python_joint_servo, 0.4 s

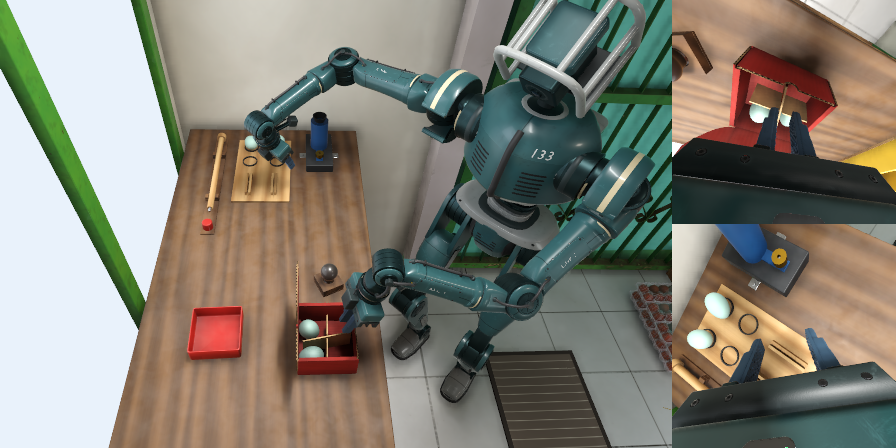R joints 73 85 -88 82 84 -102 -3, 288 -591 931, -46 -9 -88, -2 100 -9, 58. L joints 56 -6 -47 67 32 -90 15, 567 -69 931, 28 -20 -94, 56 83 -1, 18. Torso joints 428. Base. Camera 1012 258 1878, -51 -43 -74, -69 72 5
right.servo_j([1.273, 1.485, -1.527, 1.431, 1.464, -1.788, -0.054])
right.gripper.move(0.058)
left.servo_j([0.972, -0.103, -0.829, 1.168, 0.564, -1.570, 0.254])
left.gripper.move(0.018)
torso.move(0.428)
base.move(0.000, 0.000, 0.000)

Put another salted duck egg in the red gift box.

right.servo_j([1.215, 1.465, -1.542, 1.121, 1.338, -1.774, -0.501])
